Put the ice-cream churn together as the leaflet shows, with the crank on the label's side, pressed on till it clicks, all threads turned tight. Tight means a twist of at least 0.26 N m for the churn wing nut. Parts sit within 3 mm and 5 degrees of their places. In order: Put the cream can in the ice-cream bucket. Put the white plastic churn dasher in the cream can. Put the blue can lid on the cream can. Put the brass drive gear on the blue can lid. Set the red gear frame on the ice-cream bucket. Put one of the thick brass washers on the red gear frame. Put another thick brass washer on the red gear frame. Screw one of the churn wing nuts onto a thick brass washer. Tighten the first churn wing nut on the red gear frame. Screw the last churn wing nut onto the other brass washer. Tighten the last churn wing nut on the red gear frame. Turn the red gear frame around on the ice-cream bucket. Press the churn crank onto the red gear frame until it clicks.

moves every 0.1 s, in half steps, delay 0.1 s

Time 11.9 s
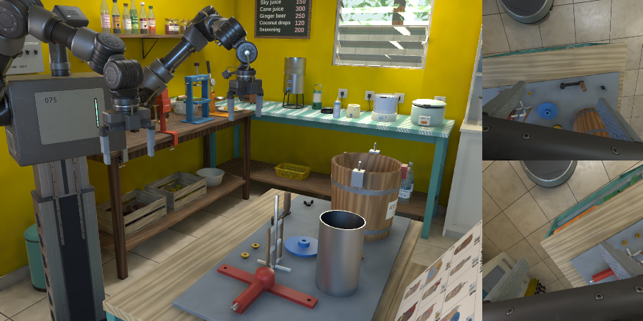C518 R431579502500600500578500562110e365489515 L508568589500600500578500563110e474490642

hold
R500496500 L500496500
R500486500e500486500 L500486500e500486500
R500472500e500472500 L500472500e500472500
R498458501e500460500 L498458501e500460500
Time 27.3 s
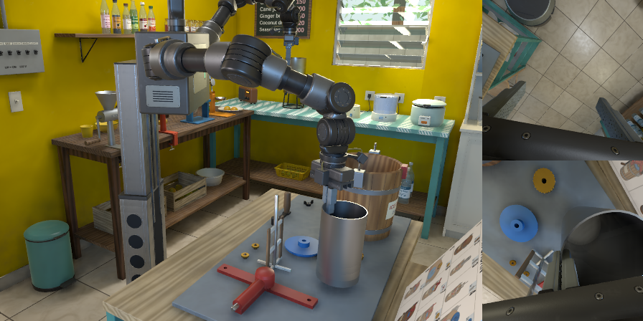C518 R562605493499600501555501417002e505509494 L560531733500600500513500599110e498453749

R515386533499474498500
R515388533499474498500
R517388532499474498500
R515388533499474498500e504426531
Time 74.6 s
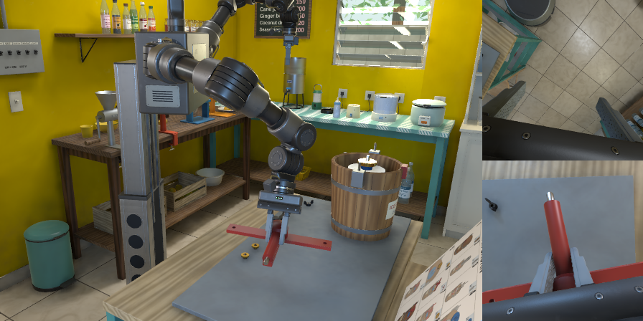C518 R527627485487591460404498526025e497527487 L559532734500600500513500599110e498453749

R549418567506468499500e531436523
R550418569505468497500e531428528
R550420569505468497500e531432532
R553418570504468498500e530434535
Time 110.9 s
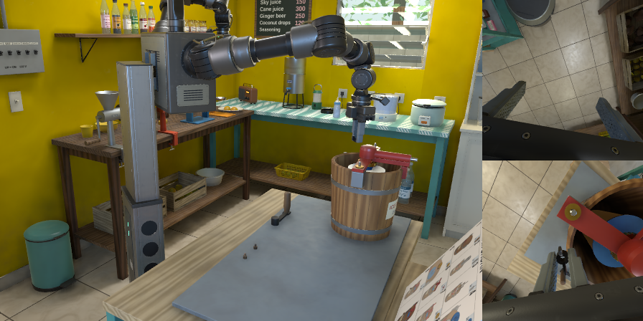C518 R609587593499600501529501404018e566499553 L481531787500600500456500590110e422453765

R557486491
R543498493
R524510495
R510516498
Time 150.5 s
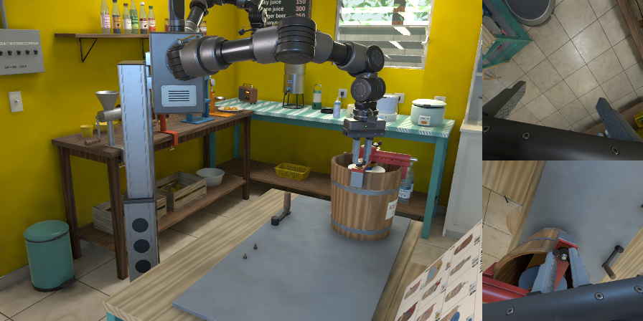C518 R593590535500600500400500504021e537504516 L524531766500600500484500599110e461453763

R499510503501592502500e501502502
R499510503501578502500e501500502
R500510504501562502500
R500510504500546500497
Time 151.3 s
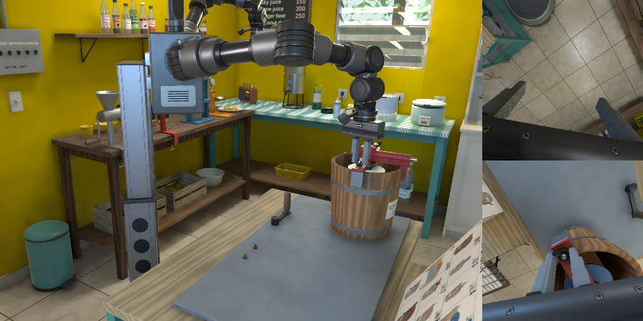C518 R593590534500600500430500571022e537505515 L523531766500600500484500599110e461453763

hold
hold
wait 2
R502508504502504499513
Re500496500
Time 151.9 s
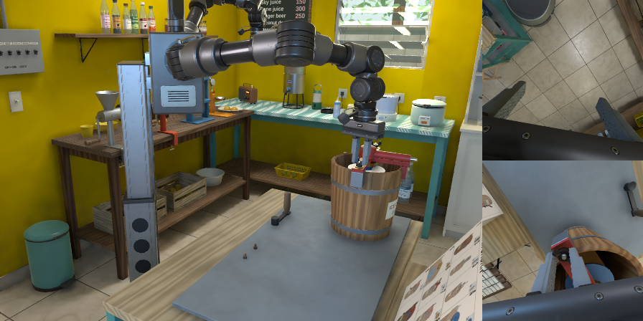C518 R592590534500600500430500572022e538505516 L524531766500600500484500599110e461453763

hold
R502506504
hold
R500492500500500500500
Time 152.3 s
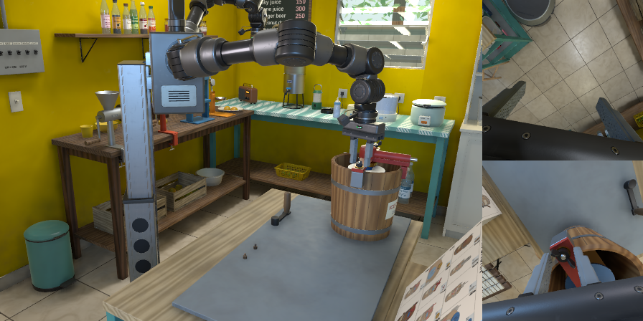C518 R593591535500600500431500573035e538504516 L524531766500600500483500599110e461453763

R496464497e496476502
R496436497500496500540e492458502
R499438503500480500540e494460505
R504456509500460500540e499470512
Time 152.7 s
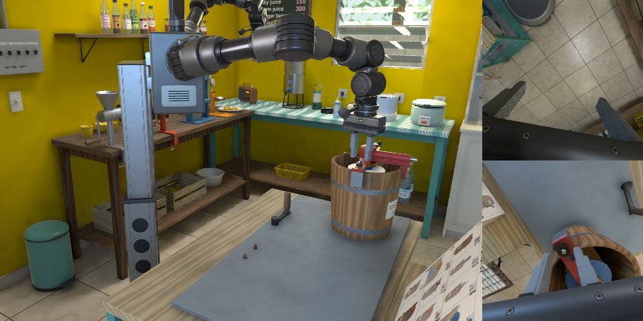C518 R593582534500600501430500571035e536498516 L524531766500600500484500599110e461453763

R508476516500446500540e506478517
R512488521500442500540
R513496523500442500540
R513500523500442500526
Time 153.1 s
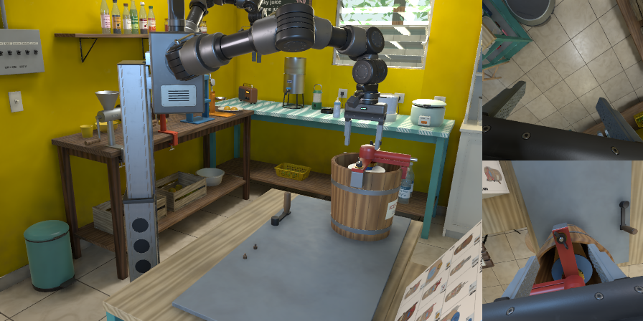C518 R594578537500600501410500544084e537495519 L524531766500600500484500599110e461453763

R514500524500442500500
R514500524500444500500
R514500524500442500500
R512500525500442500500
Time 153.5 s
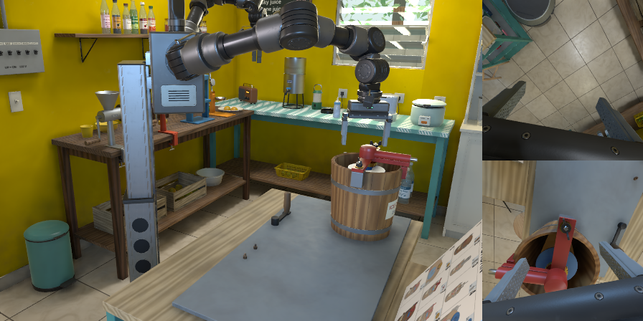C518 R597577542500600501400500504110e540493524 L524531766500600500484500599110e461453763

R514500524499442498500e509484529
R514500524500444500500
R511500524500442500500
R512500525500442500500
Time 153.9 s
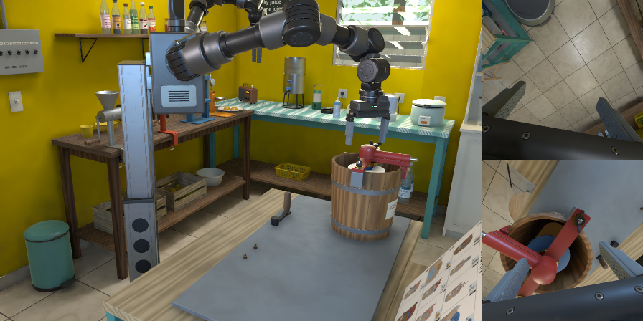C518 R600578547499600500407499463110e543491530 L524531766500600500484500599110e461453763

R514502524500442500500e509506520
R514502524500442500500
R513504523500442500500
R513506523500442500500e510508522
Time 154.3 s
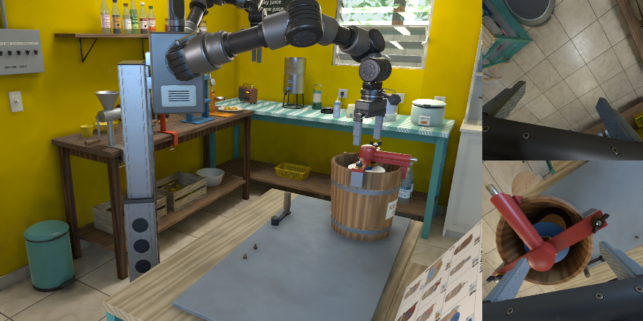C518 R603578553499600500435499424110e546491537 L524531766500600500484500599110e461453763

R514506524502444499500
R514508524500442500500
R513508523500442500500e508510523
R511508524500442500500e510514522
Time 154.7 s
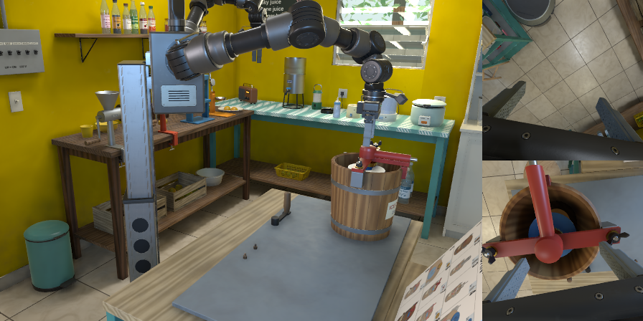C518 R605579558499600500466500406110e547492541 L524531766500600500484500599110e461453763

R512508521500446500500e509516520
R511508519500450500500
R505506511500468500500
hold
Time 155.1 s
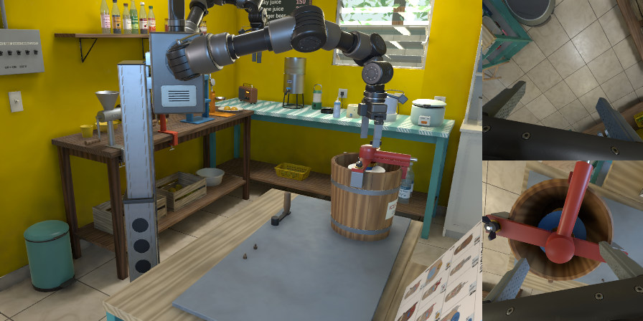C518 R608581562499600500505500400110e550495546 L524531766500600500484500599110e461453763

R500498500
hold
hold
R498528501
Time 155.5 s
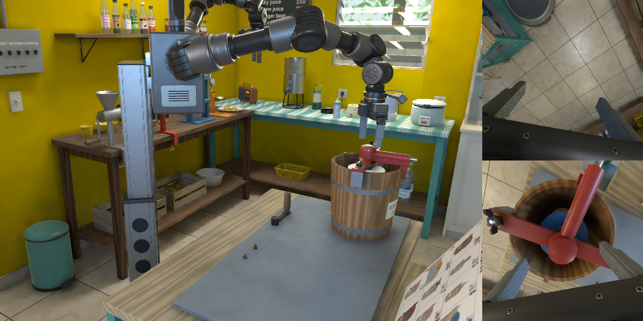C518 R608581563499600500510500401110e550495547 L524531766500600500484500599110e461453763

R498556501501500497500e506540484
R497566499e508552483
R499558498
R499546498
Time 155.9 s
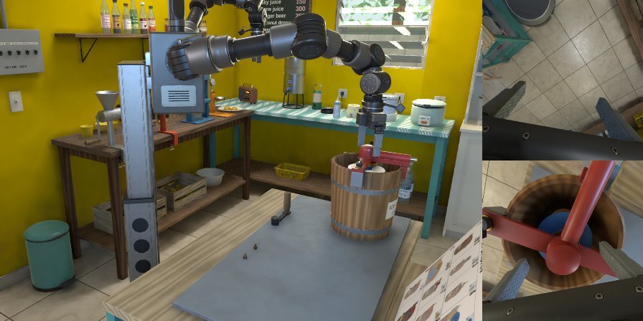C518 R608590563500600500510500401110e551502545 L524531766500600500484500599110e461453763

R500534500
R501518502500510500500
R501506502500524500500
R498500501500538500500
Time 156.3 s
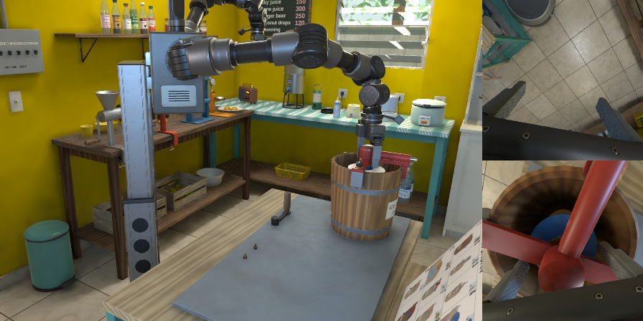C518 R608598563500600500508500400110e552507545 L524531766500600500484500599110e461453763

R499500498499552498500
R501500497500568500500
R501500497500582500500e500510496
R499500498500590500500
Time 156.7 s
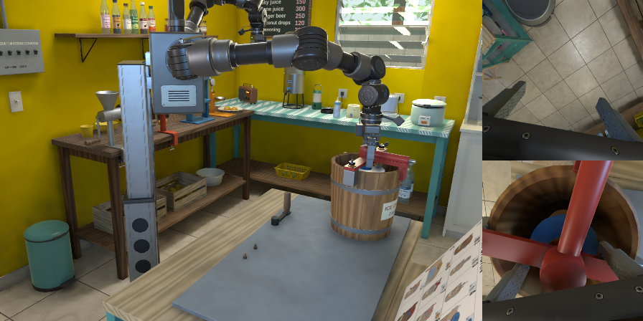C518 R608598563500600500475500403110e552509544 L524531766500600500483500599110e461453763

R499502498500592500500
R499502498500592500500
R499502498500590500500e500504500
R499502498500592500500e501498506
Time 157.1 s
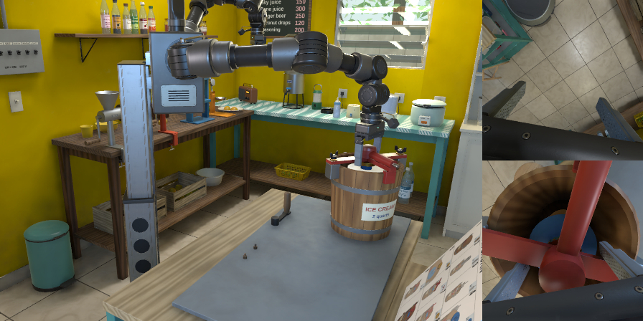C518 R608597563501600500424500434110e552512543 L524531766500600500484500599110e461453763

R501502497498590501500
R499502498500592500500e501500506
R500502500500590500500
R499500498501590502500e501500502
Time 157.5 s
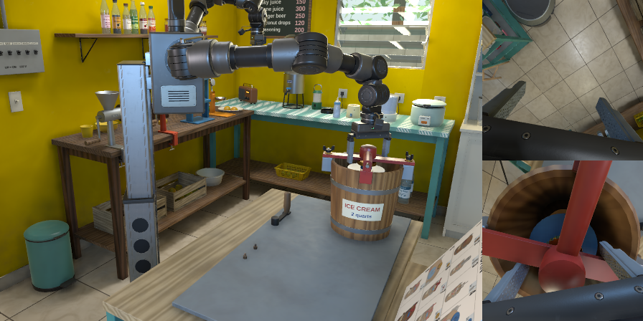C518 R608598563501600500401501490110e552511544 L524531766500600500484500599110e461453763

R499500498501590502500
R502500499500590500500e501496502
R500500500500588500500
R499500498500590500500e500498500
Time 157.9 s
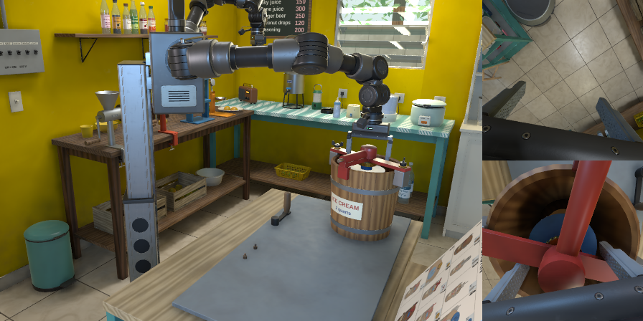C518 R608598563500600500413500549110e552511544 L524531766500600500484500599110e461453763

R500500500500590500500
R502500499500590500500e500498500
R502500499500588500500
R501500497500580500500e499494498
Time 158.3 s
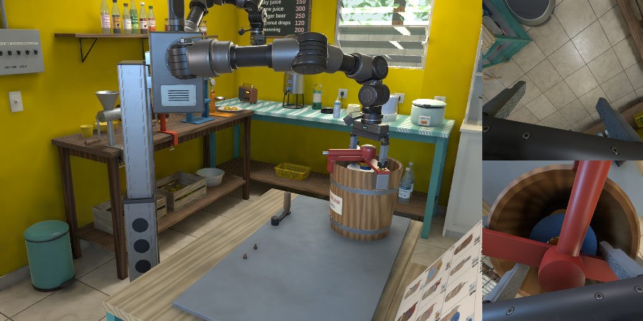C518 R607598563500600500456500590110e552512544 L524531766500600500484500599110e461453763

R500500500500566500500
R499500498500550500500
R500500500500536500500
R501500497500520500500
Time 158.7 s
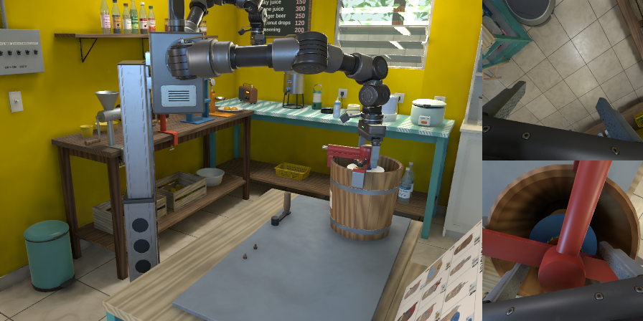C518 R607598563500600500501500600110e552512544 L524531766500600500484500599110e461453763

R500500500500508500500
R500500500500488500500
R500500500500472500500
R500500500500476500500
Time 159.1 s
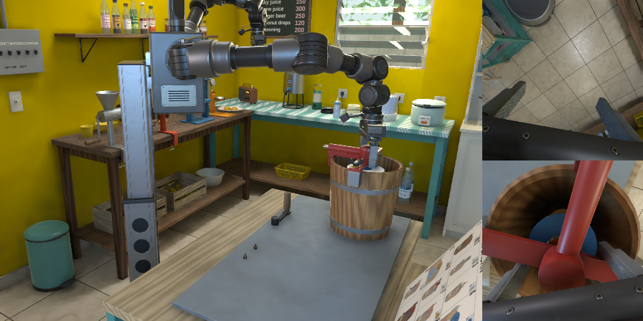C518 R607598563500600500504500600110e552512544 L524531766500600500484500599110e461453763

R500498500500490500500
hold
R500500500
hold
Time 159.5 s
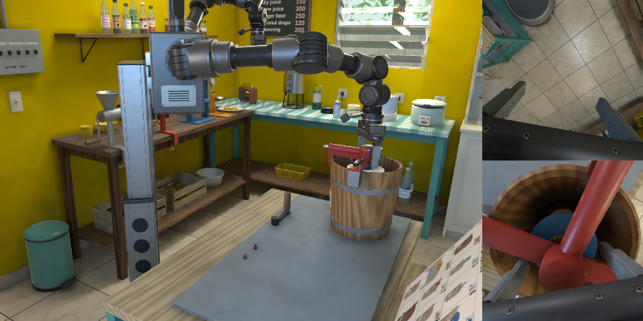C518 R607598563500600500493500600110e552511544 L524531766500600500484500599110e461453763

hold
R500470500
R500442500e494450501
R498424501e493438503
R496428502e494450507
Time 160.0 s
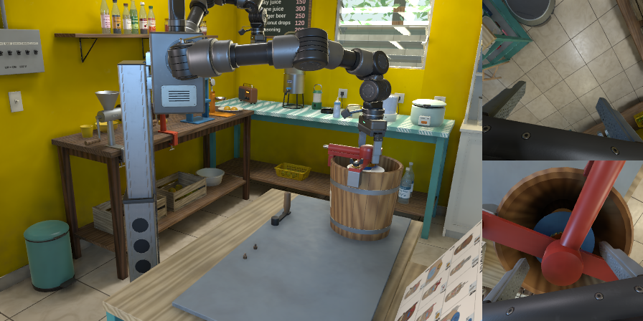C518 R608592563500600500493500600110e551507544 L524531766500600500484500599110e461453763

R499434503e494460507
R500448500e494466507
R501470497e495476504
Re497488504
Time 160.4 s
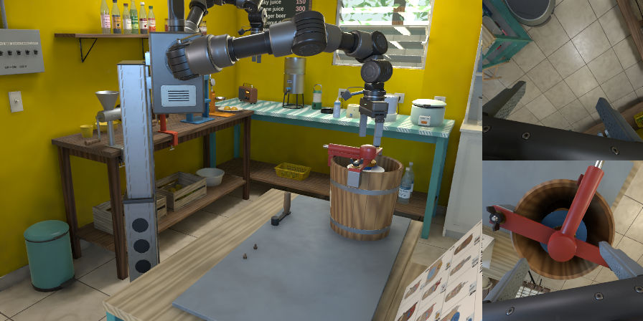C518 R607578563500600500493500600110e550497545 L524531766500600500484500599110e461453763

hold
hold
hold
B500500498
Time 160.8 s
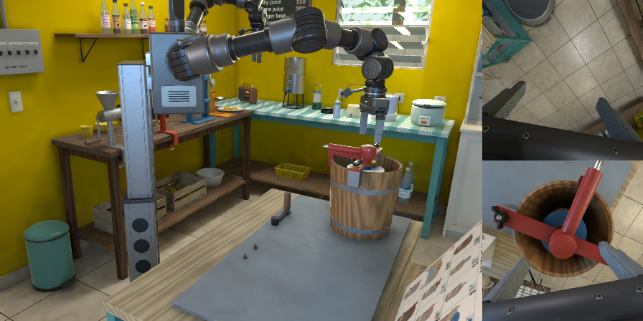C518 R608577563500600500493500600110e550496546 L524531766500600500484500599110e461453763

B500500491
B500500481
B500500470
R499502494 L502498495 B500500461
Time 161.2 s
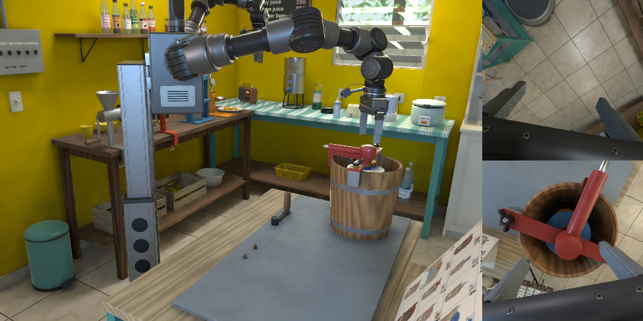C518 R606577559500600499495500600110e547496543 L527531764500600500486500599110e464453762

B500500453
L502498495 B500500445
B500500437
R497498499 B500500431
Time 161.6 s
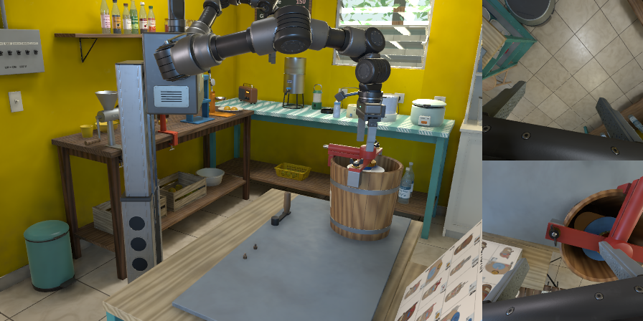C518 R594577535499600500509500600110e534496527 L545531750500600500500500600110e482453756

L499500498 B500500427
R498500496 B500500423
L500498496 B500500421
B500500419
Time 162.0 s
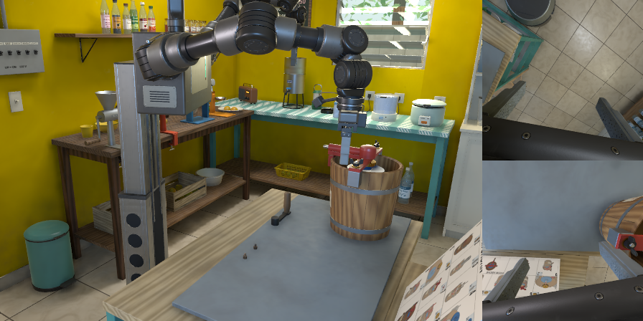C518 R565577498499600500534500594110e501496503 L571531718500600500524500597110e515453738

B500500420
B500500420
B500500423
B500500426
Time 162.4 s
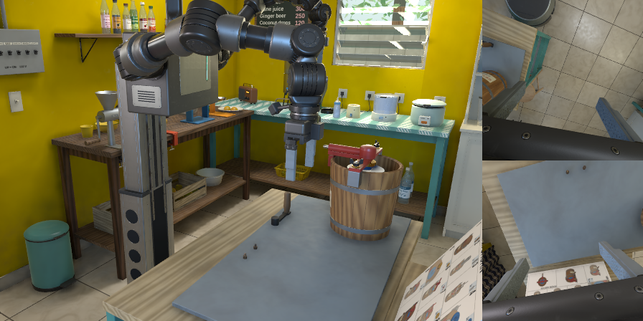C518 R530577470500600500555500583110e469496491 L588531682500600500547500588110e538453715

B500500431
B500500439
L499500503 B500500445
R502498504 L500500504 B500500453
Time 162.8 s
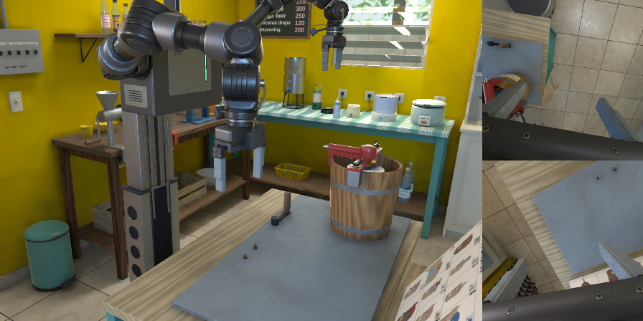C518 R499577455500600500569500572110e447496487 L594531653500600500562500578110e550453698

B500500461
L500500504 B500500471
B500500481
R504500503 L502500504 B500500491
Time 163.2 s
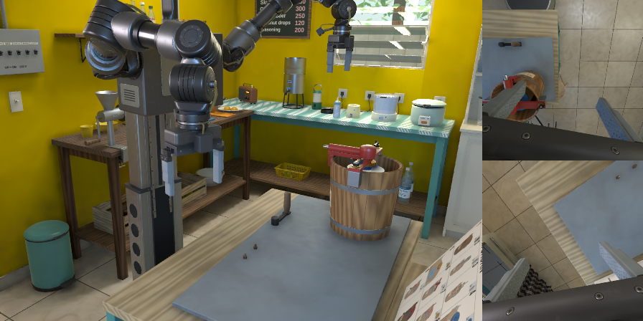C518 R477577449500600500577500563110e430496486 L596531634500600500571500570110e557453684

R505500502 L503502505
hold
R501498502
hold
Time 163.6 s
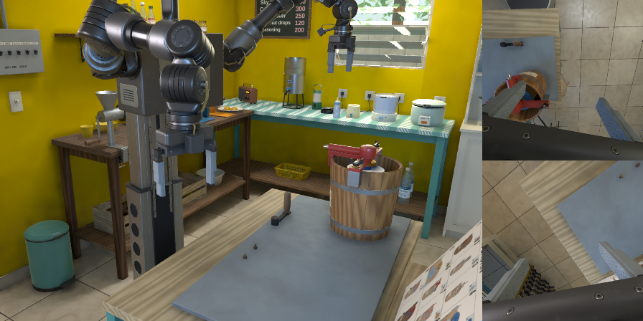C518 R475577448500600500579500562110e428496486 L596531632500600500572500569110e558453682

L497498499
hold
hold
hold
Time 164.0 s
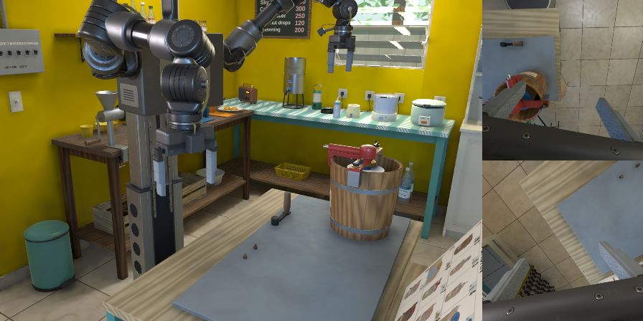C518 R475577448500600500578500562110e428496486 L596531632500600500572500569110e558453682

R515514526499496498460
R528528555497492495460
R536540576498490492460
R540544585498488492460
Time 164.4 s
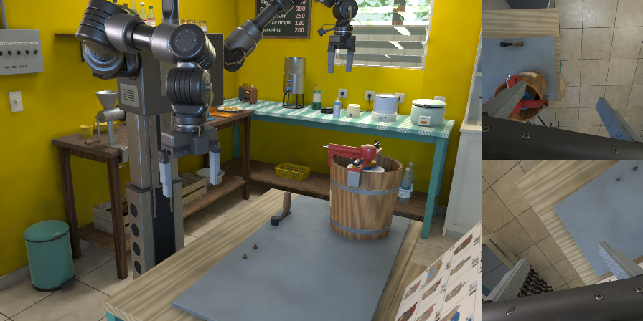C518 R479581456502600499576499565093e424498485 L596531632500600500572500569110e558453682

R544546590498486490465
R547546591498486490500e505520497
R547548591498486490500
R545548591497486493500
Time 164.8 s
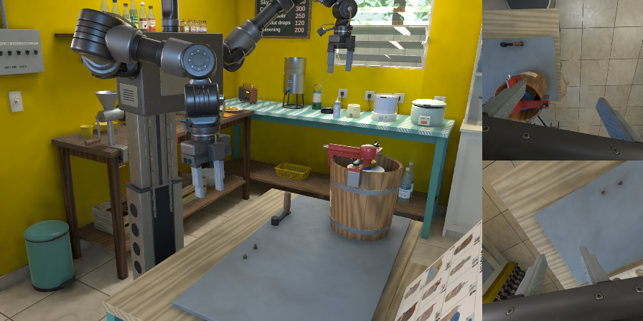C518 R488591474508600497569496572050e425503484 L596531632500600500572500569110e558453682

R545548591497486493500
R544546590498488490500
R543546590498488490500e541530512
R544546590496486491500e553528519
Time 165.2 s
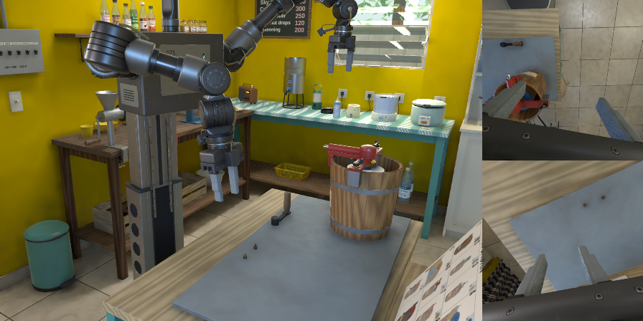C518 R497601493514599496562494578050e433510486 L596531632500600500572500569110e558453682

R545548591494486492500e560532525
R545548591496486491500e556538525
R546546589496486491500e560542529
R544546588495488494500e563542535
